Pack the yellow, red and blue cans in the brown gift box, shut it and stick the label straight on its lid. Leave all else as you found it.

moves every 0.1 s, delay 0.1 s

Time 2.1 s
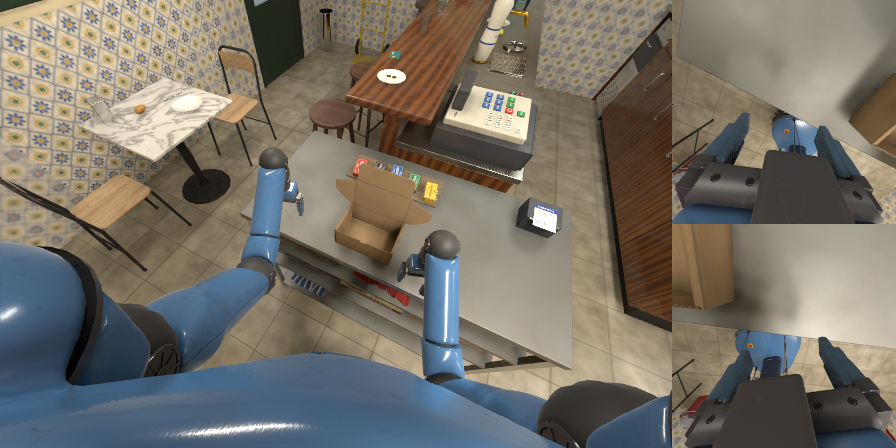C557 R566689321500600500599500486094e559654245 L458678380500600500599500486094e454639303 E509557

hold
E490500
E465500
E435500
E414500
E414500
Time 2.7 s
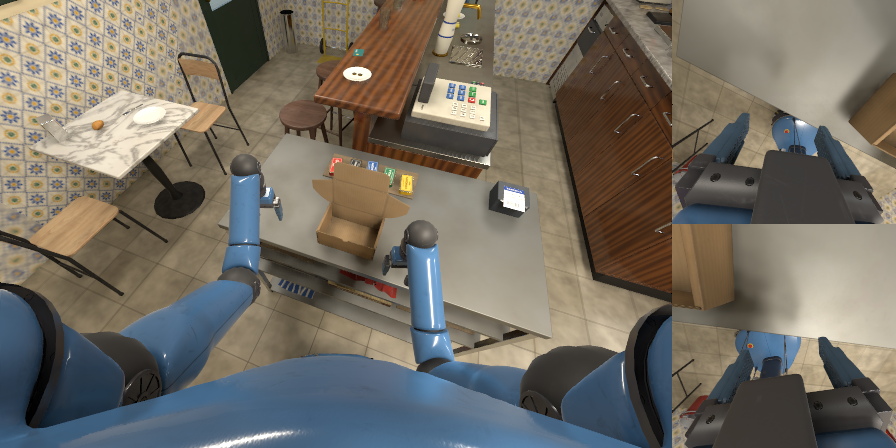C557 R550689330500600500600500503094e556654254 L434678370500600500600500503094e443639293 E499557

E435500
hold
hold
hold
hold
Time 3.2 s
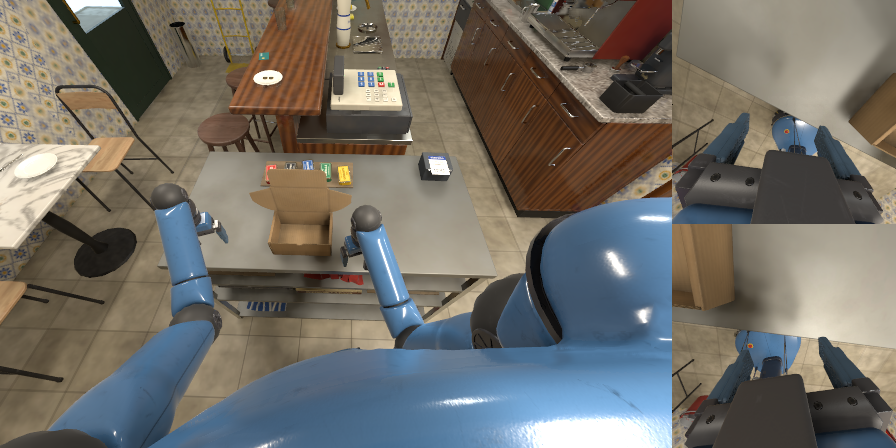C557 R522689339500600500595500530094e548654268 L399678346500600500595500530094e429639274 E483557

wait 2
R502499500500500500474 L502500500500501500460
R513497501501503500500 L512500498501506499460
R526494503503506500500 L523500497502512497460
R538490504505508500500 L535500496503518496500
R547488505505510500500 L542499495504523495460
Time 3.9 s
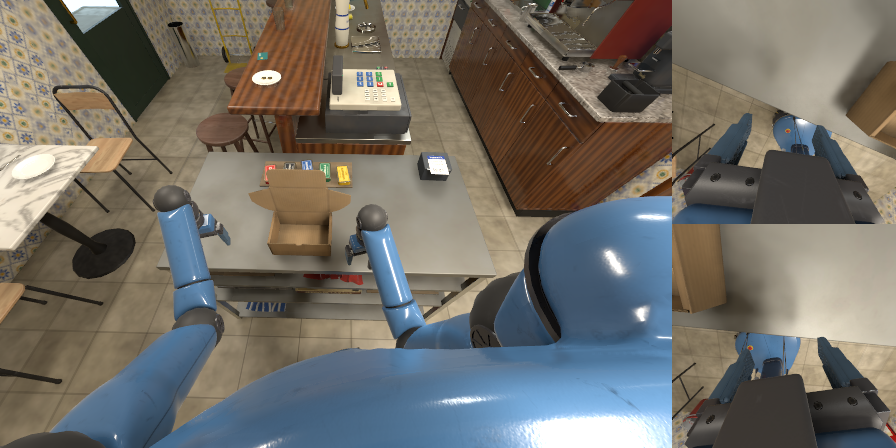C557 R527688340500600502596500526084e550654266 L404678345502600502598498521080e431640272 E483557

R550488506505511500500 L545500494505524495500
R550488506506511499500 L546500494504524495500
R549488506506511499500 L549500494504524494500
R549488506505512499500 L552500493504523494500
R550487506505512499500 L553500491504522495500
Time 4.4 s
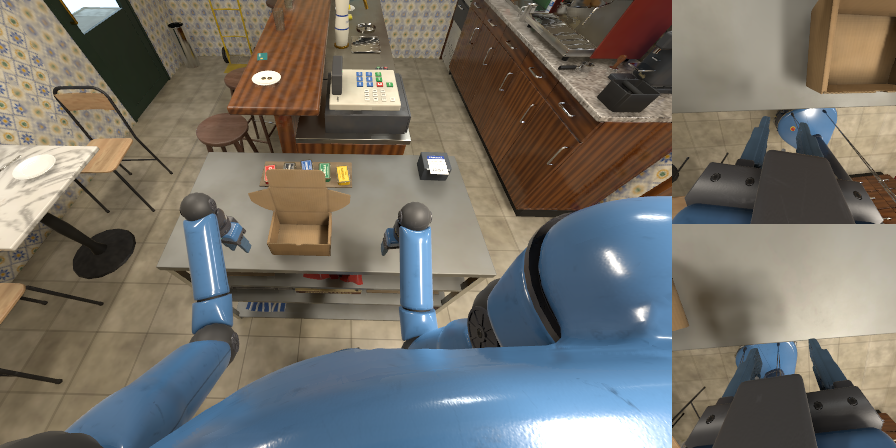C557 R553681343501599512600499506068e551654263 L429678342513599507596489476040e439646265 E483557

R551487506506511499500 L551499490504523495500
R551488506506511499500 L544499491504524494500
R551488506505511499500 L537499492504524494500
R550487507505511499500 L536499492504523495500
R548487507505511499500 L538499491504524495500
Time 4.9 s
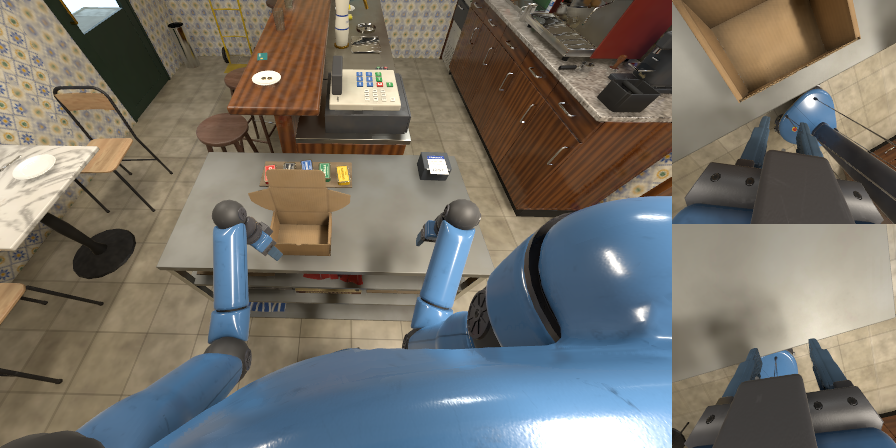C557 R581674347505597522599499484068e553654268 L455677338526596506574484435040e445648260 E483557

R542489505505510499500 L541499489504524494500
R532492503504507500500 L545499488504524494500
R518496502502504500500 L547498488504524494500
L546498488504524494500
L545498488505524495500
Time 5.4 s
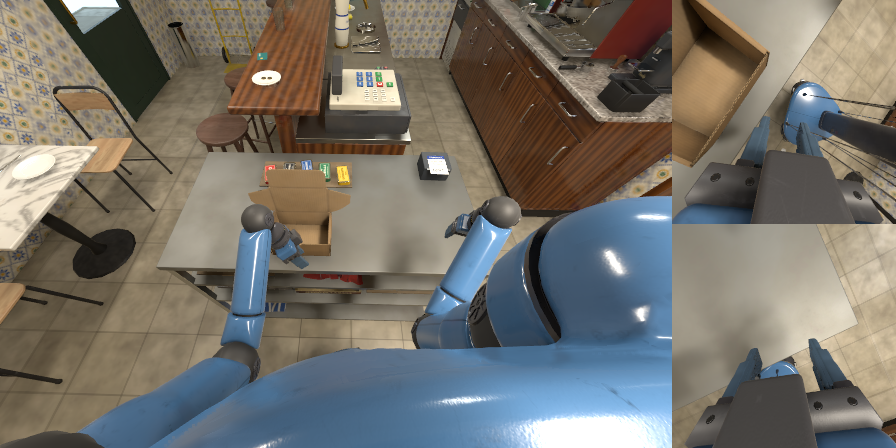C557 R601669349508596528595501469068e559653274 L479677332536593499535485408040e451649258 E483557

L545499487505524495500
L545499487504524494500
L545498487504523494500
L546498487504523495500
L544498488504523495500
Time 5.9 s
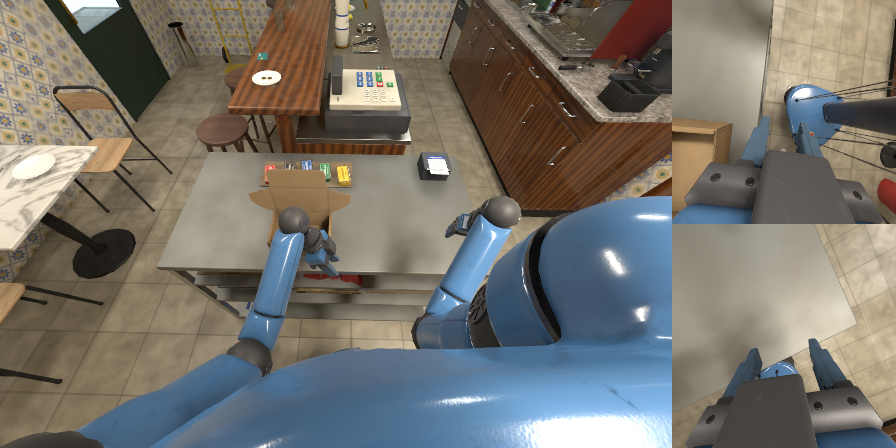C557 R601669350509596528595500469068e559653274 L504676325542590488488493401040e458648259 E483557

L537499490503520495500
L528499492502515496500
L515499495502508498500
hold
hold
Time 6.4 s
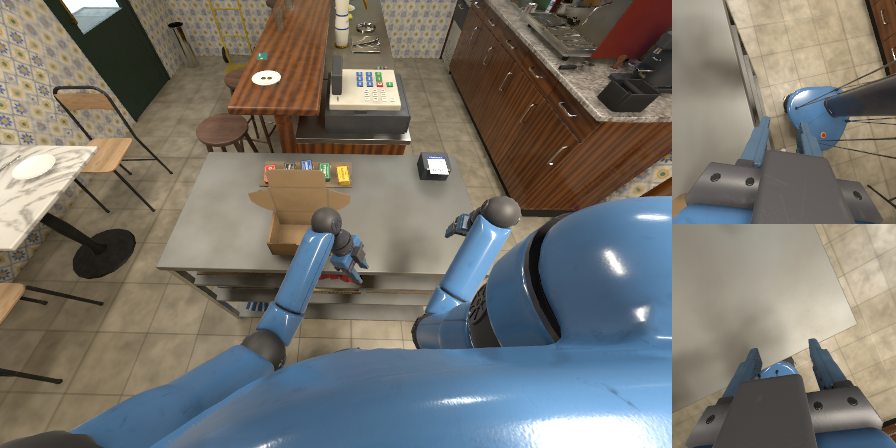C557 R601669349509596528595500469068e559653274 L522676320543588479457500410040e464646262 E483557

hold
hold
B503500505
B509501514
B516503523
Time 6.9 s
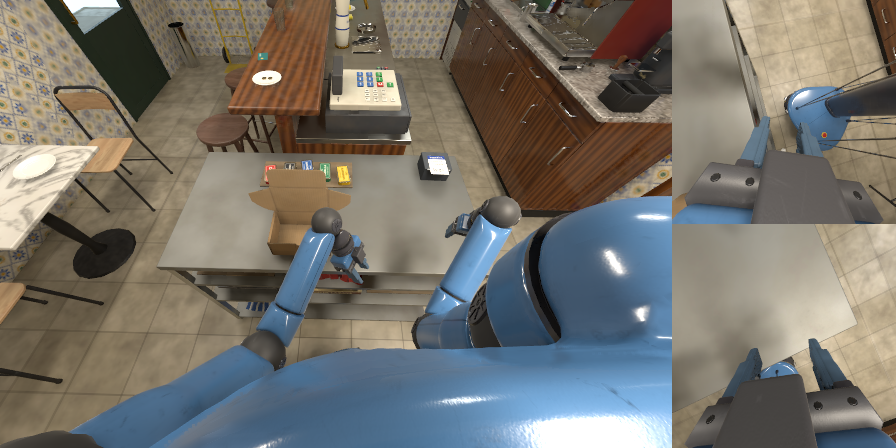C557 R601669350509595528595500469068e559653274 L522676321543588480457500410040e464646263 E483557

B522504531
R497500503 B527505539
B531505545
B534506549
B535507551
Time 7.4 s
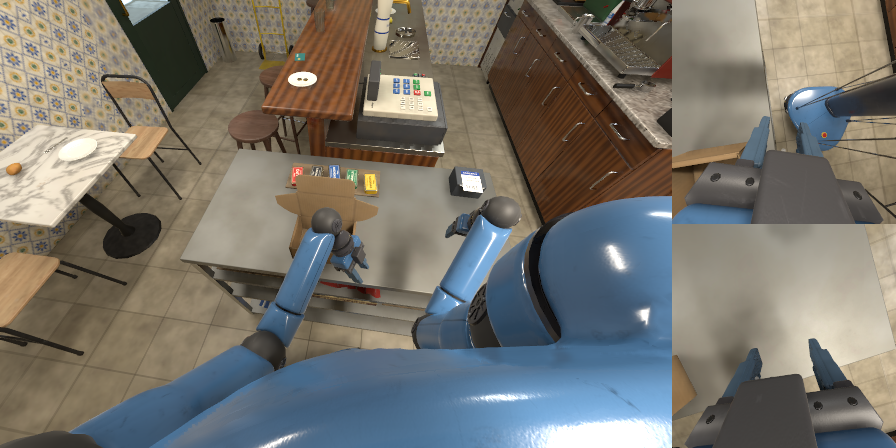C557 R601669349509596528595500469068e559653274 L522676320543588480457500410040e464646262 E483557

B535507551
B534506550
B531506547
B528506543
B524504536
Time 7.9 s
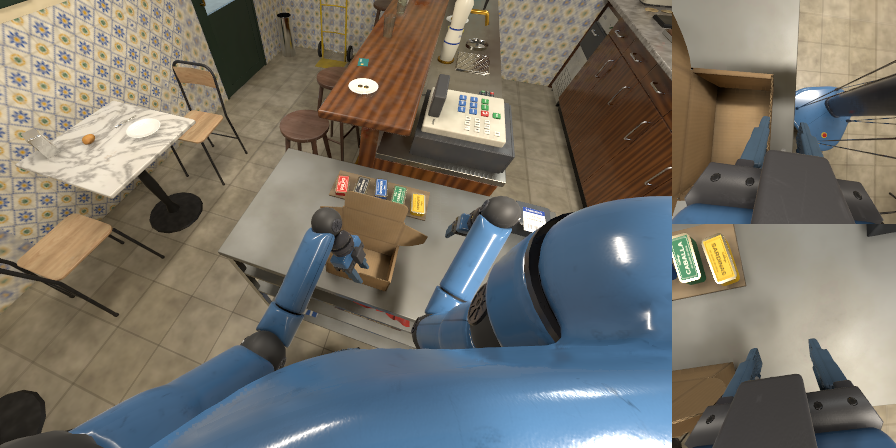C557 R601669349509596528595500469068e559653273 L522676320543588480457500410040e465646262 E483557

B520503529
B513502520
B507501510
hold
hold
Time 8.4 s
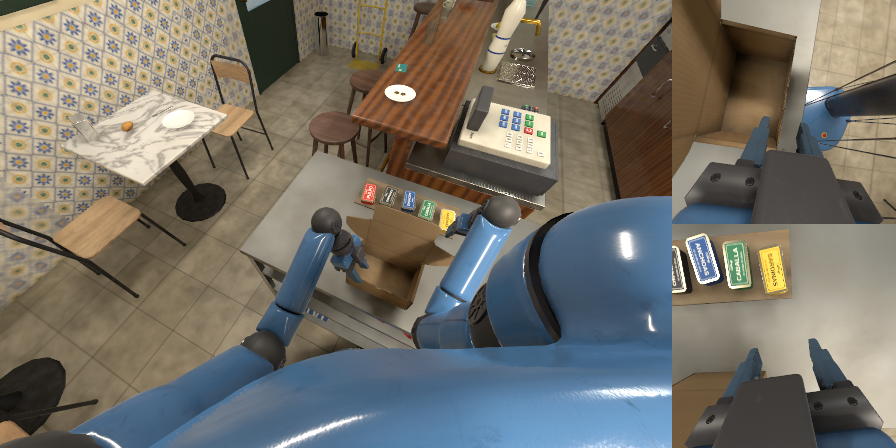C557 R601669349509596528595500469068e560653273 L522676320544588479457500410040e465646261 E483557

hold
hold
hold
hold
L499513501
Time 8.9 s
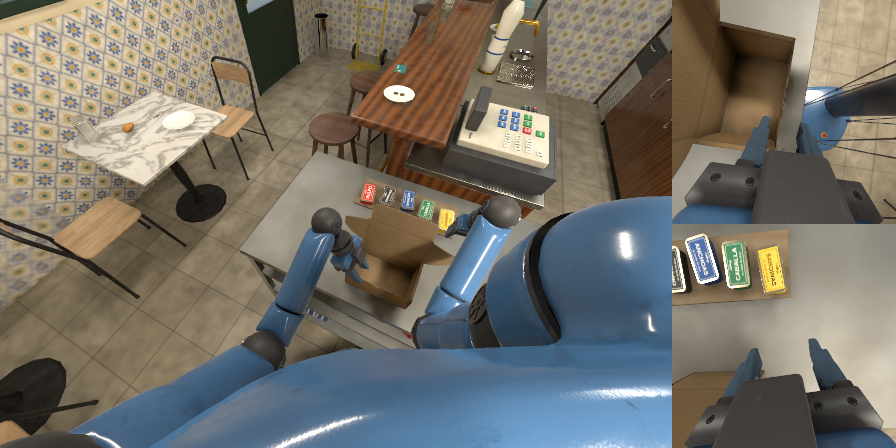C557 R601669350509595528595500469068e559653274 L522676320543588480457500410040e464646263 E483557

L500526500
L502534499
L504536498500500500466
L504528497
L504517498
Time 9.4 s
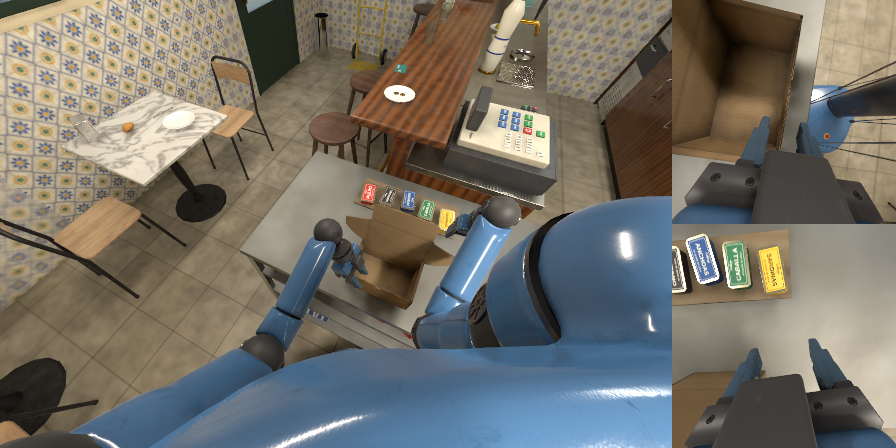C557 R601669350509596528595500469068e559653274 L523690320543588479457500410040e464647261 E483557

L502508499
hold
hold
L500499500
hold
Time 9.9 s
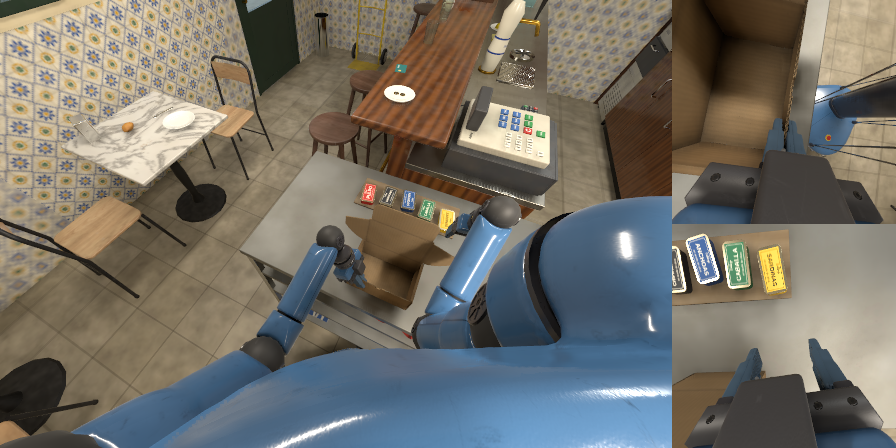C557 R601669349509596528595500469068e559653274 L524695320543588479457500410007e464647260 E483557

hold
L500499500500500500497
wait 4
L500499500
hold
hold
hold
R502504506500500500503 L488499504500497500500
R504509513 L475499509500493500500
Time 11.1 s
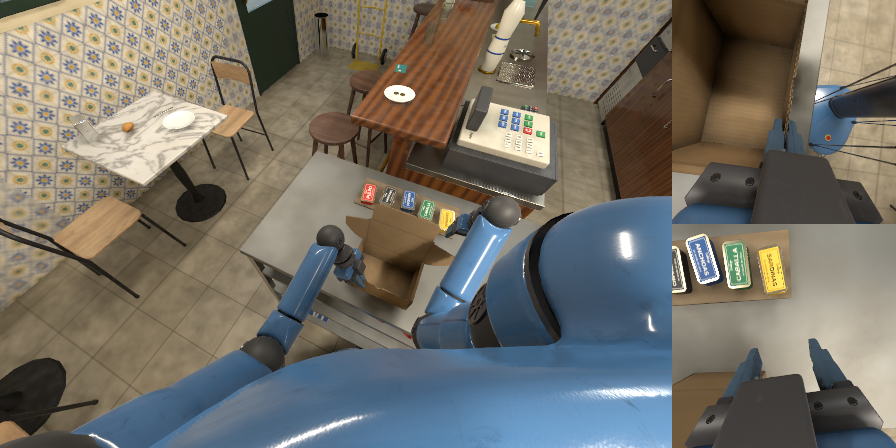C557 R601670350509596528595500469068e559653274 L523694320543588480458500409007e464647260 E483557

R505513519 L464500513500489500500
R506515523 L457500516500487500500
R507516525 L454500518500486500500
R508516525 L453500519500485500500
R508516524 L454500519500485500500
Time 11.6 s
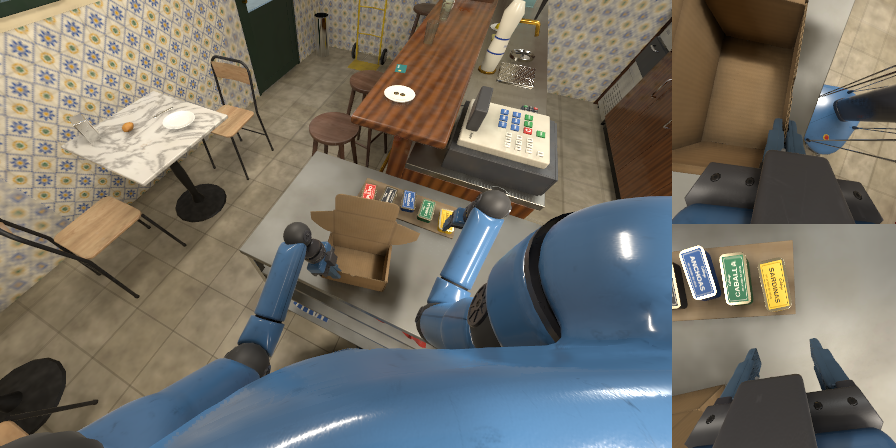C557 R605678362509596528595500469071e562651280 L501694328547588490480500402007e456649257 E483557

R507516523 L455500519500486500500
R507516524 L455500520500486500500
R508515525 L454500521500485501500
R507516524 L455500522500485501500
R507516523 L457500521500485500500
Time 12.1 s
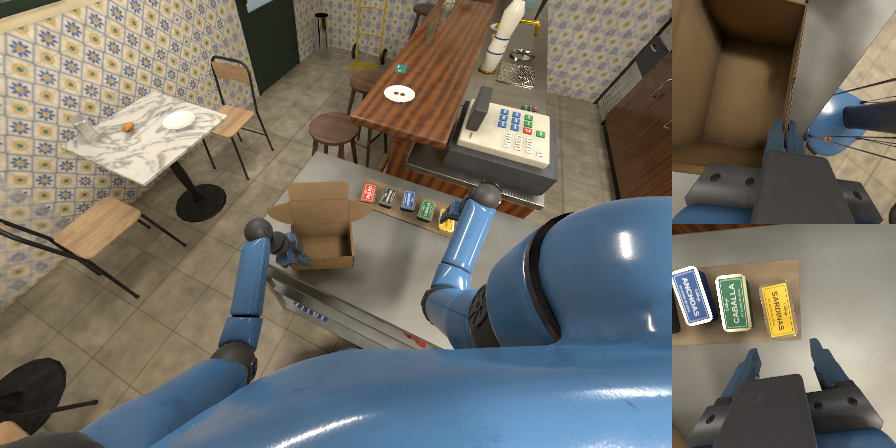C557 R609687375509596528595500469071e566648289 L475694339548588504508499400007e449649257 E483557

R506513520500499500500 L463500518500487500500
R505509515 L471499514501491501533
R503504507 L485499508501496501500
R501501502 L496500502500499500500
hold
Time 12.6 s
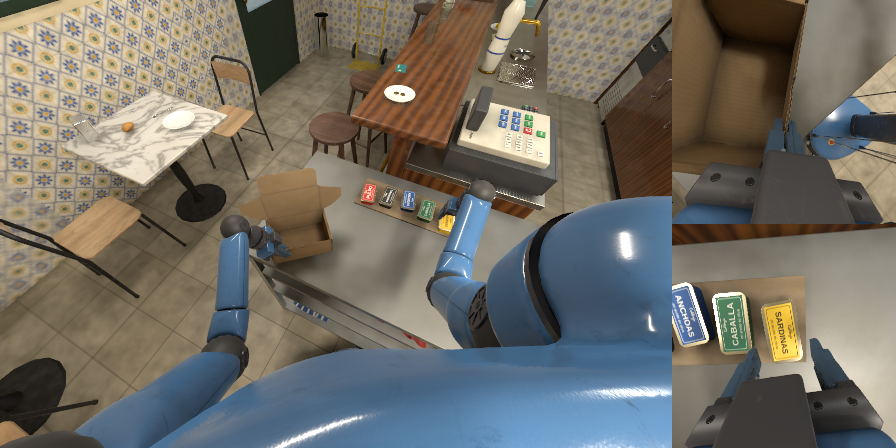C557 R611693383508596528595500470071e570645296 L460694347546588512525500403007e444648260 E483557

R500499499
hold
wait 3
L500499500
hold
R500499499
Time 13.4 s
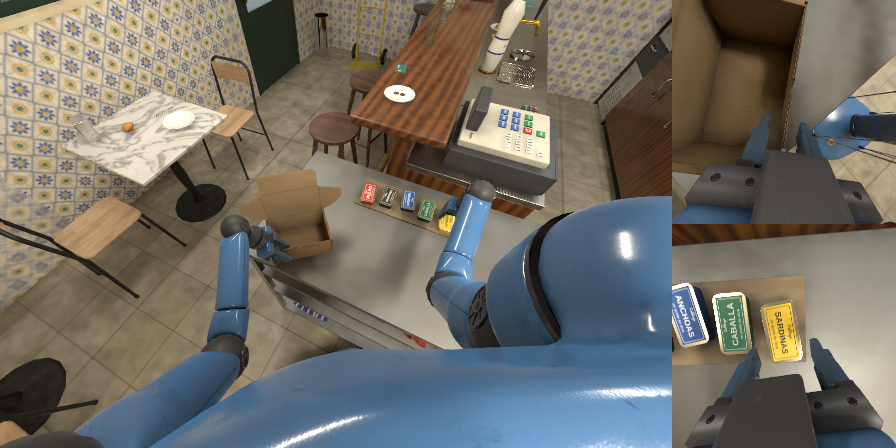C557 R611693383508596528595500470071e570645296 L460694347546588512525500403040e444648261 E483557

hold
hold
R501510503
R502520506
R502523508
R502522507
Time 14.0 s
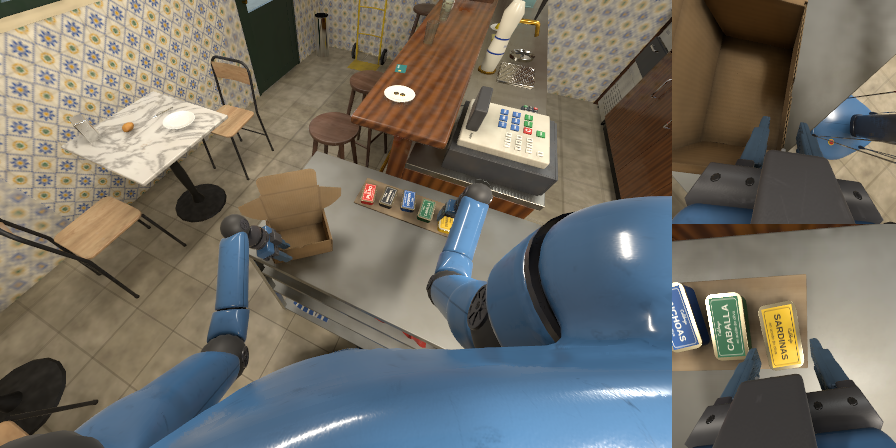C557 R612698385508596528595500470071e570644297 L460694347546588512525500403040e444648261 E483557

R502517505
R501510503500500499474
R500505501
hold
hold
